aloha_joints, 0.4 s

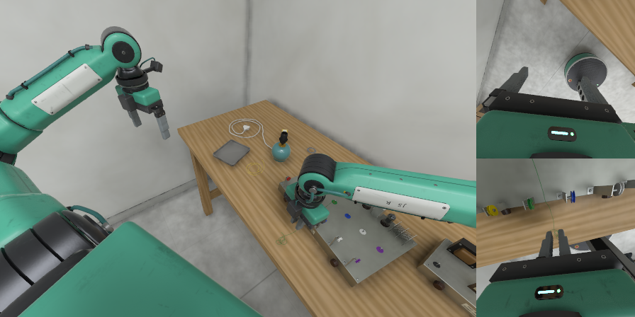R joints 89 13 -101 108 -94 80 -52, 455 45 83, 0 0 -100, -54 -84 0, 12. L joints 0 85 25 119 97 -114 29, 396 506 283, 0 0 -100, 0 -100 0, 110. Torso joints 609. Base. Camera 125 46 605, 62 38 -69, 52 -86 0
[-0.005, 1.479, 0.433, 2.069, 1.698, -1.989, 0.504, 1.00, 1.560, 0.228, -1.761, 1.880, -1.643, 1.389, -0.906, 0.11, 0.609, 0.000, 0.000, 0.000]

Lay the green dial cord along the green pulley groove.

[-0.005, 1.479, 0.433, 2.068, 1.698, -1.988, 0.504, 1.00, 1.516, 0.215, -1.794, 1.850, -1.690, 1.360, -0.867, 0.11, 0.609, 0.000, 0.000, 0.000]
